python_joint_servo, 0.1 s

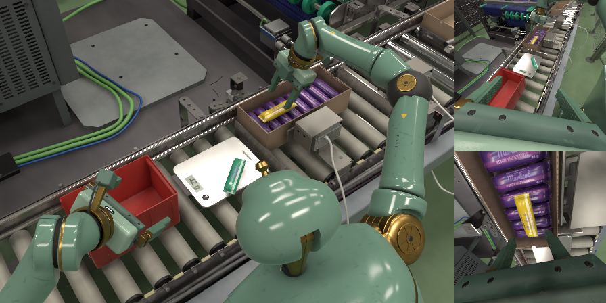R joints -28 133 38 68 -67 88 -113, 649 -384 134, 16 29 -94, -99 0 -16, 60. L joints 107 57 -28 129 -98 99 -27, 426 149 318, 39 -72 -57, -92 -30 -25, 110. Torso joints 131. Camera -85 308 1031, 54 -38 -75, -58 -82 -1
right.servo_j([-0.484, 2.329, 0.662, 1.192, -1.170, 1.530, -1.972])
right.gripper.move(0.060)
left.servo_j([1.870, 0.986, -0.484, 2.252, -1.712, 1.734, -0.479])
left.gripper.move(0.110)
torso.move(0.131)

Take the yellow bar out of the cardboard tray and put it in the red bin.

right.servo_j([-0.496, 2.324, 0.661, 1.190, -1.168, 1.519, -1.976])
left.servo_j([1.870, 0.982, -0.483, 2.255, -1.721, 1.740, -0.344])
